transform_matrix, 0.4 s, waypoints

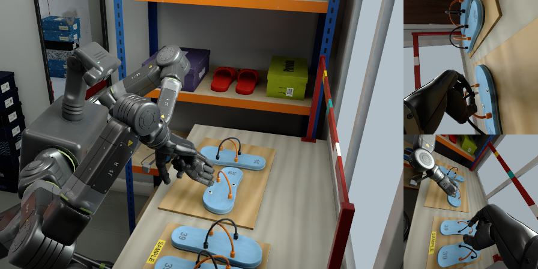R 427 -279 255, 0 0 -100, 67 74 0, 10, tips 15 29 124, 15 65 125, 6 44 74, -10 41 66, -22 39 59. L 509 -12 75, 70 36 -62, -47 88 -2, 2, tips 18 -34 106, 19 -57 108, 6 -45 63, -10 -42 56, -22 -42 51. Base. Camera 537 -1055 766, -5 89 -45, 100 8 3
right matrix: -0.740 0.672 -0.003 0.427 0.672 0.740 0.000 -0.279 0.002 -0.002 -1.000 0.255; gripper: 0.010; thumb: 0.015 0.029 0.124; index: 0.015 0.065 0.125; middle: 0.006 0.044 0.074; ring: -0.010 0.041 0.066; little: -0.022 0.039 0.059
left matrix: -0.543 -0.470 0.696 0.509 -0.305 0.883 0.357 -0.012 -0.782 -0.018 -0.623 0.075; gripper: 0.002; thumb: 0.018 -0.034 0.106; index: 0.019 -0.057 0.108; middle: 0.006 -0.045 0.063; ring: -0.010 -0.042 0.056; little: -0.022 -0.042 0.051
base: 0.000 0.000 0.000

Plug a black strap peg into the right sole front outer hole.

right gripper: 0.011; ring: -0.010 0.040 0.065; little: -0.021 0.040 0.059
left matrix: -0.483 -0.416 0.771 0.515 -0.239 0.909 0.341 -0.011 -0.842 -0.020 -0.538 0.059; gripper: 0.000; thumb: 0.018 -0.039 0.104; index: 0.019 -0.052 0.106; middle: 0.006 -0.044 0.063; little: -0.021 -0.041 0.051
